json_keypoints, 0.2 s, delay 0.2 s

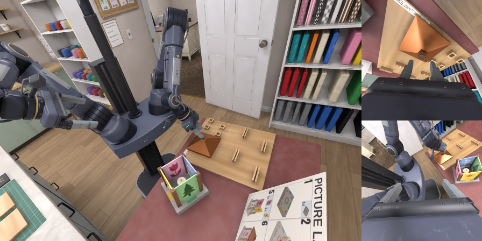R 256 -240 402, -10 74 -66, 94 -15 -31, 110. L 404 116 106, 33 32 -89, -69 72 0, 44. Base. Camera 815 -276 663, -63 45 -63, 69 70 -18
{"right": {"points": [267.6, -328.7, 481.3, 194.7, -229.5, 422.2, 316.5, -249.6, 381.4]}, "left": {"points": [364.2, 77.8, 212.8, 381.4, 138.8, 106.0, 426.0, 92.5, 106.1]}, "base": [0.0, 0.0, 0.000]}

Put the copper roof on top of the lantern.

{"right": {"points": [267.7, -328.9, 481.2, 194.8, -229.8, 422.1, 316.6, -249.8, 381.3]}, "left": {"points": [366.3, 81.4, 201.7, 383.4, 142.3, 94.7, 428.1, 96.1, 94.9]}}
